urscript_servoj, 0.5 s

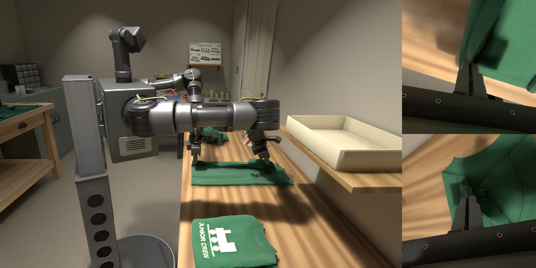R joints 96 33 -109 95 -55 -24 1, 665 -228 72, 53 5 -84, -44 -84 -33, 3. L joints 103 -17 -114 108 -71 6 8, 368 -19 37, 7 18 -98, -40 -89 -20, 4. Torso joints 678. Base. Camera -87 -955 566, 43 83 -34, 89 -45 2
servoj([1.6677, 0.5689, -1.9044, 1.6609, -0.9581, -0.4127, 0.0182]) # right
rq_move(248) # right
servoj([1.7998, -0.2975, -1.9875, 1.8803, -1.2426, 0.1055, 0.1370]) # left
rq_move(247) # left
set_torso([0.678])
set_base([0.000, 0.000, 0.0000])

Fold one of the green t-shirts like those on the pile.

servoj([1.5745, 0.7227, -1.9056, 1.6900, -0.7502, -0.3858, -0.1041]) # right
rq_move(254) # right
servoj([1.7814, -0.3733, -2.0156, 1.8218, -1.2698, 0.1143, 0.1518]) # left
rq_move(252) # left
set_torso([0.677])
set_base([0.000, 0.000, -0.0002])
